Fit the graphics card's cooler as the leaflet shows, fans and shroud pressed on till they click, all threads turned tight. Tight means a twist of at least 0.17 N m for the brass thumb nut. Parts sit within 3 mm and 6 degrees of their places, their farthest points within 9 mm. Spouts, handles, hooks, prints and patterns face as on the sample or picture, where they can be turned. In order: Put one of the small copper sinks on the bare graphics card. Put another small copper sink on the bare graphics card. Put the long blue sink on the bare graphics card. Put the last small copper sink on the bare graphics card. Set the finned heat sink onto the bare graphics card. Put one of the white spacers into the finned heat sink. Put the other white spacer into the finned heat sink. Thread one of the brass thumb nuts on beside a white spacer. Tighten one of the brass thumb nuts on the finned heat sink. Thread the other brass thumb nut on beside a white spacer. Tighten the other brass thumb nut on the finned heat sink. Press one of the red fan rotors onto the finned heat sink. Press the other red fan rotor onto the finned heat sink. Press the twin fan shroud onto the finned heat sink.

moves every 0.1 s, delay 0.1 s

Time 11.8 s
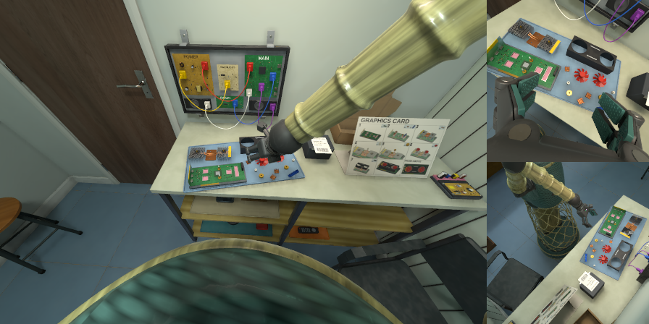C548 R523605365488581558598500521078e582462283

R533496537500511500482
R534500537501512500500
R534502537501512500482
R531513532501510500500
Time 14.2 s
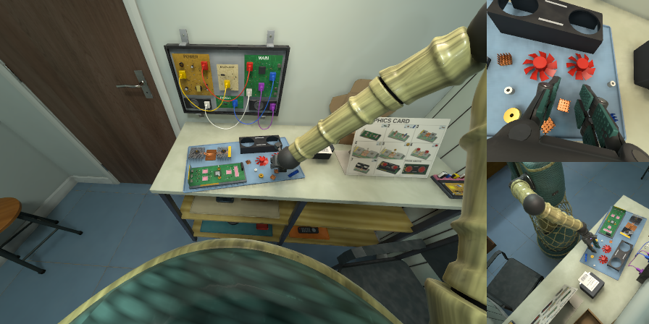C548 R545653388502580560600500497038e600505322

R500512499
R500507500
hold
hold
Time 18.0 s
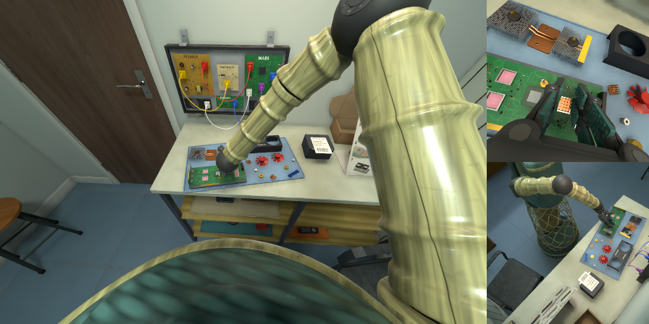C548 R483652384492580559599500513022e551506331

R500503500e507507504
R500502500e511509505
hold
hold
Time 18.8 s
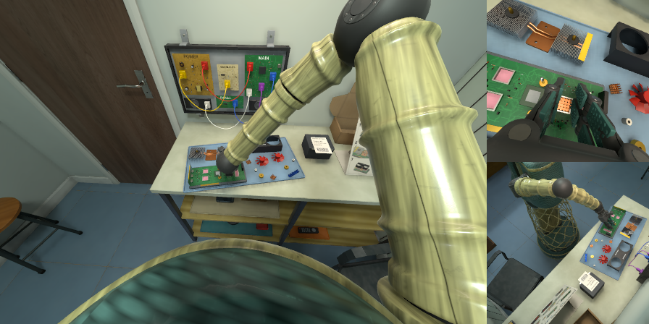C548 R483653384492580559599500513027e554508332

hold
hold
hold
hold
R500490500
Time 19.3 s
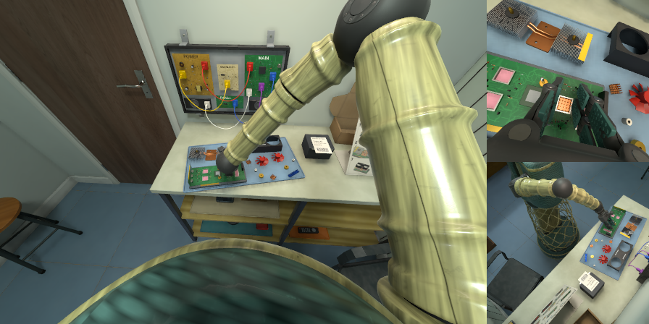C548 R483653384492580559599500513027e554508332

R501480501
R507471505500499500500
R515469511501496500511
R526477521501490501500e535485489
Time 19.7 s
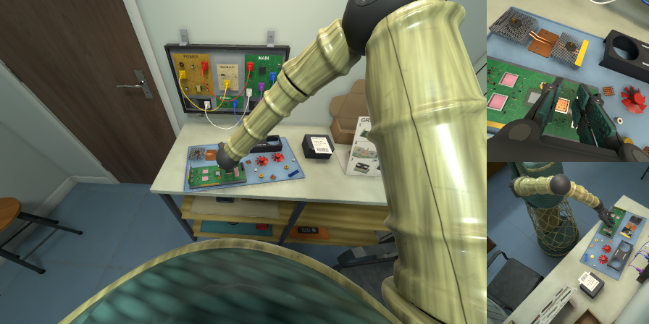C548 R485643386491580560599500515027e557498326

R534490527501485501517e549499497
R537498530502483501500
R535501529502484501505
R528504523501487501500
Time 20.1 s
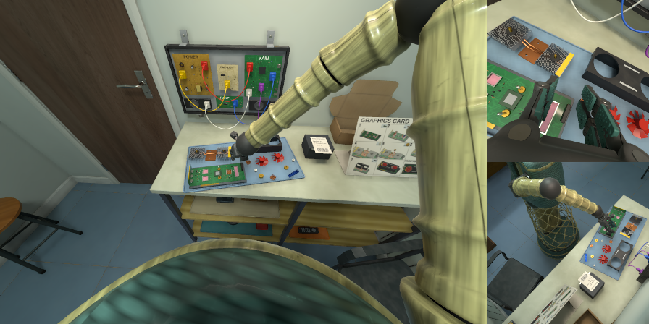C548 R499639397478578558593500536048e577500325

R521507517501490500500
R514511511
R508513507
R503512503
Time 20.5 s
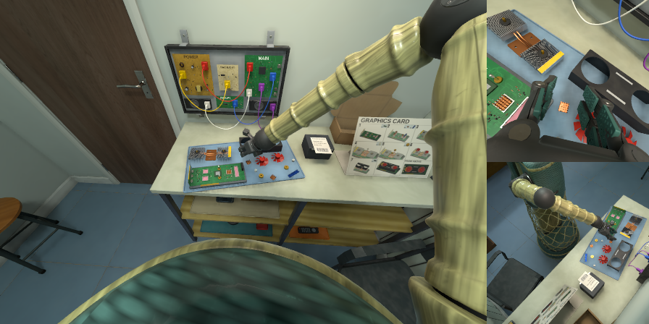C548 R508643404471578556588500547050e586506327

R501509500
R500505499
R500503499
hold
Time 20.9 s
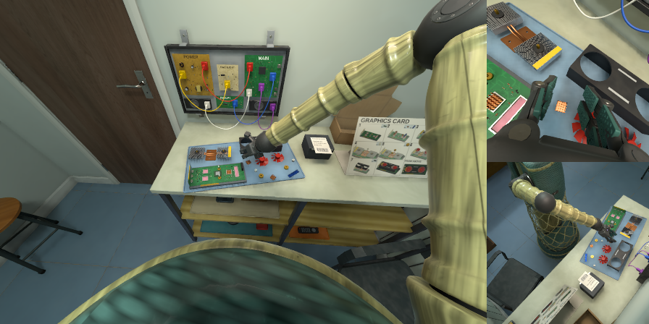C548 R508646405471578556589500546050e587509328

R499501500
hold
R500500500
R500500500500500500486
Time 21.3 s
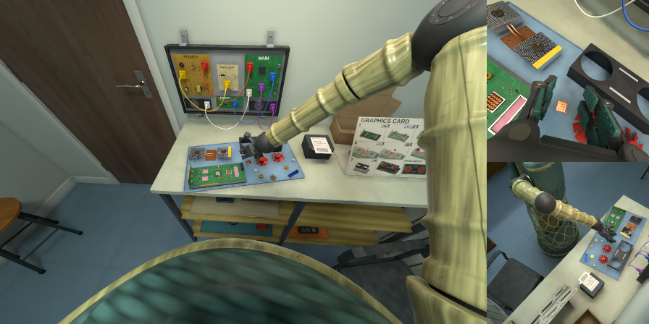C548 R508647405471578556589500546050e587509328

R500507499
R499515499500500500482
R500517500
R500516500
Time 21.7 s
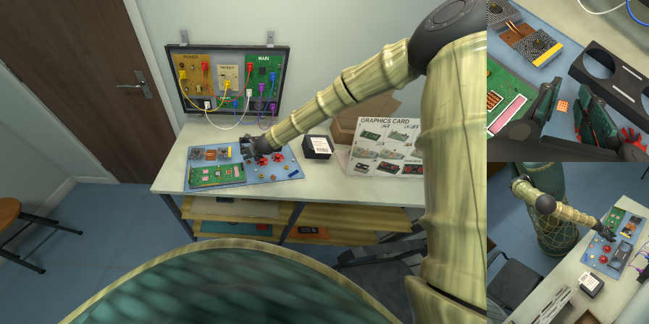C548 R508651404471578556589500546029e588514331

R500513499
R500511499
R500506500
hold
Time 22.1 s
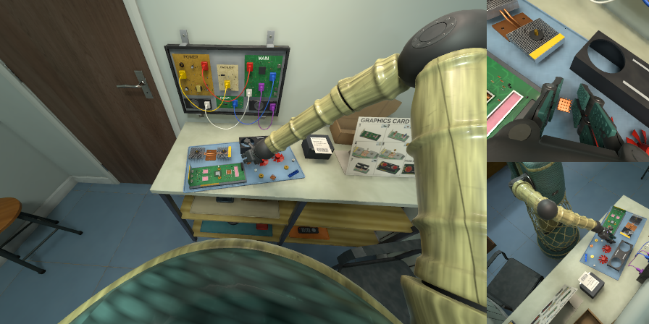C548 R508657404471578556589500546029e590519333

hold
R499500500500501500491
hold
hold
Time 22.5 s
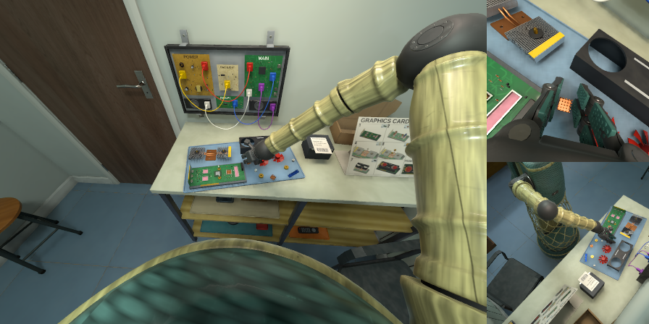C548 R508657404472578556589500545022e589519333

hold
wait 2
R500490499
R498479499
R489469497
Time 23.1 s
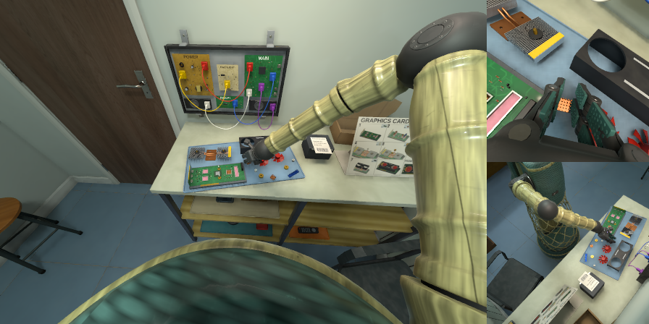C548 R508654404471578556589500545022e588514331

R478466493
R465473489500505500500
R456485485500510500500
R451494484500511500500
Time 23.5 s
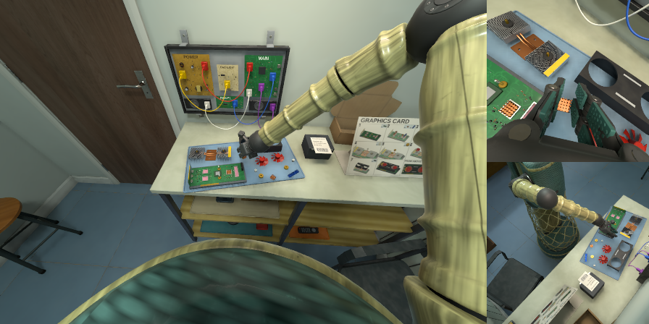C548 R497642401474578558591500541022e573503328

R450498484500509500500
R451500484500509500500
R451500483500509500500e453504502
R452501483500509500500e472517509
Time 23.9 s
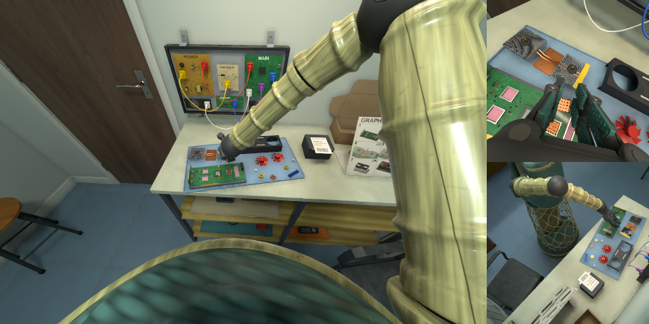C548 R475641394483578561596500527022e551503329

R455503485500509500500e490532518
R462506488500508500500e500542523
R470509490500505500500e498538519
R479512493e498533515
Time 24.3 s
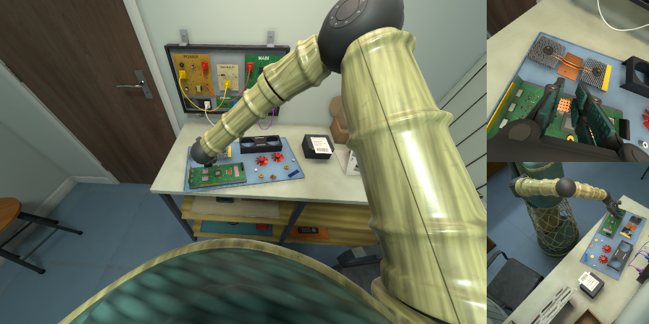C548 R457643387491578562599500514022e548517337

R487514495501500500500e503531513
R494512498e505524510
R499510500
R500506500
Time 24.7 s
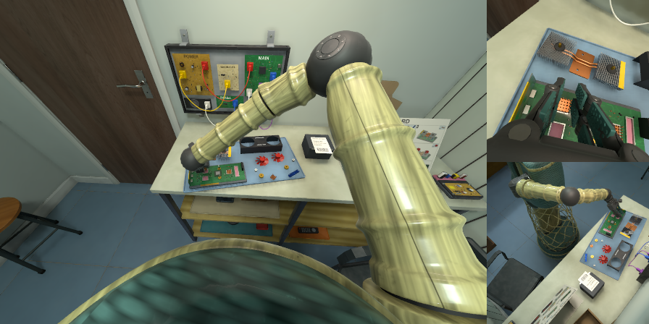C548 R452648386492578562599500514022e549527341

hold
R500501499
hold
hold
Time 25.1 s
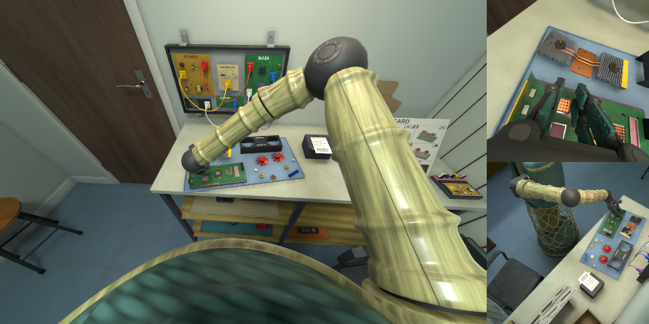C548 R452649386491577563599500514022e549528341

hold
R500503500
R501507500
R501507499
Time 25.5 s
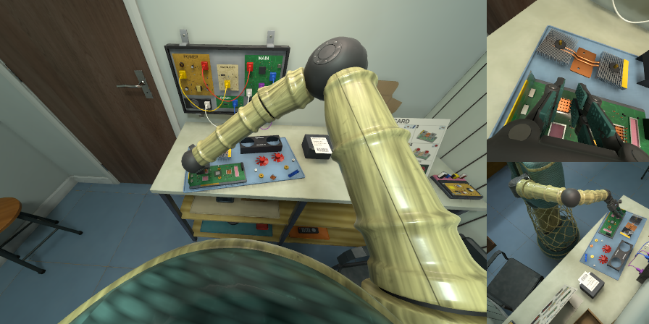C548 R452651386491578563599500514022e548529342

R500505499
R500503500
R500502500
hold
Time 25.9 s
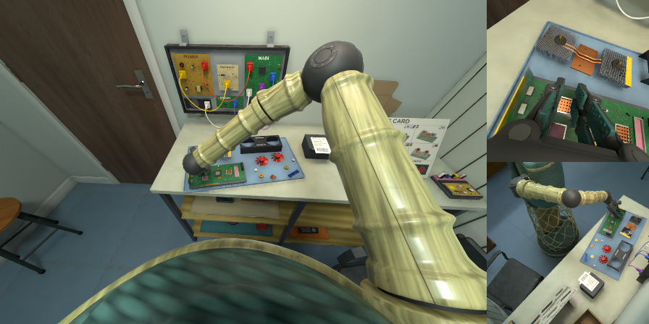C548 R452653386491577563599500514022e548529342

hold
R500501500500501500505
hold
hold
hold
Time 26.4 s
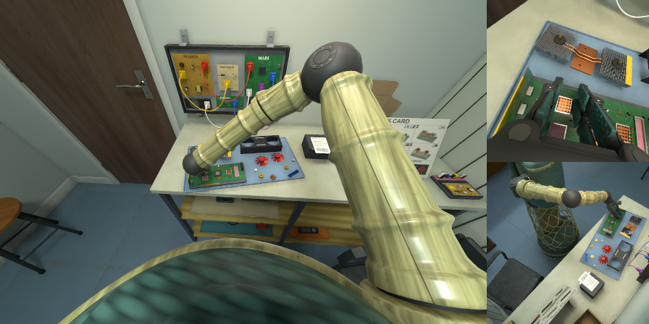C548 R452653386492578563599500513027e548530342

hold
hold
R500489500e504494498
R502478500e509485495
R512469500e517476492
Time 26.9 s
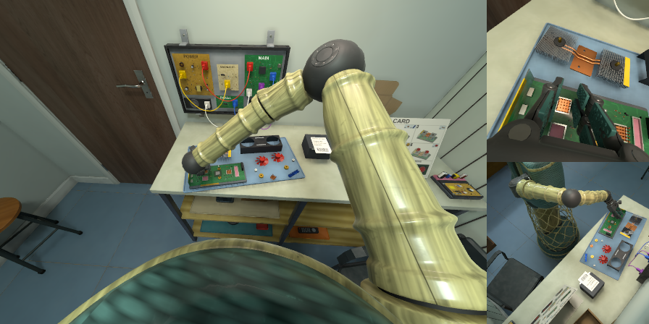C548 R452648386492577563599500513027e550526341

R523467499500501500503e525472490
R534473500499507500500e527476490
R542485499499514500500e523485493
R548493500499517499500e523490494
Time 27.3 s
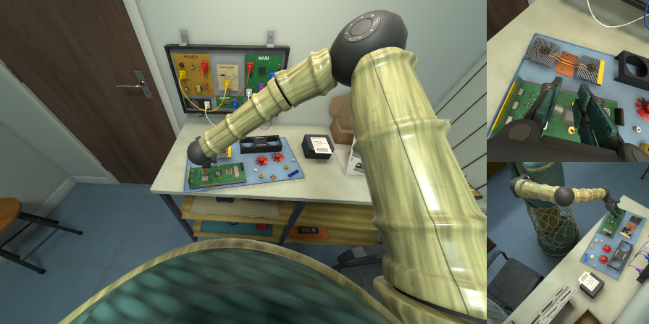C548 R466637385498578563600501503030e560517337

R552498500499518499500e525492495
R554500500499517500500e527494495
R555500499499516500503e528494494
R555501499499516499500e529495493
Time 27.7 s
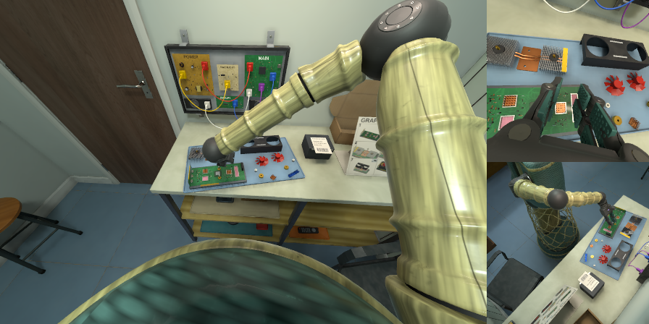C548 R489637385513579560598501478031e573514334

R554501499499515499504e529496493
R554501500500515500500e530496492
R554501499500516500500e529498492
R554501499499516499500e529498491
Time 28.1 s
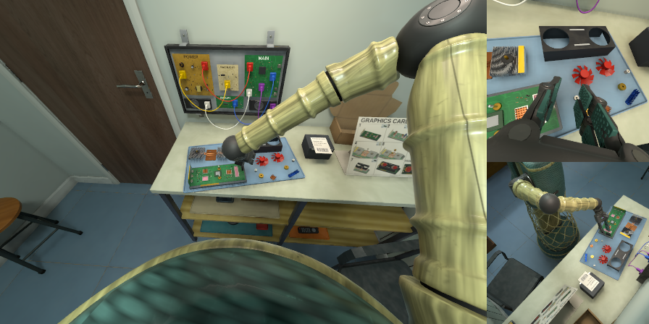C548 R513637385526579555590501456035e586512331

R553500499499515499500e529498490
R554500499499515500500e530497488
R554499499499515500504e530497487
R553499499499516500500e529499487
